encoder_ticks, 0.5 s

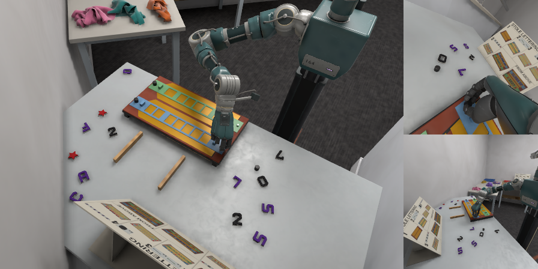R joints 41 56 -45 118 55 -68 20, 509 -157 25, 1 -1 -100, 87 49 0, 7, tips 17 35 124, 24 55 125, 5 59 124, -11 43 56, -22 42 51. Torso joints 704. Base. Camera 1106 47 886, -54 -27 -79, -52 85 6
2513,2690,1540,3392,2678,1277,2280,7,17,35,124,24,55,125,5,59,124,-11,43,56,-22,42,51,704,0,0,2048

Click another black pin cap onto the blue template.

2510,2690,1539,3390,2675,1281,2278,0,18,59,114,21,43,120,5,47,118,-10,43,56,-21,41,51,704,0,0,2048
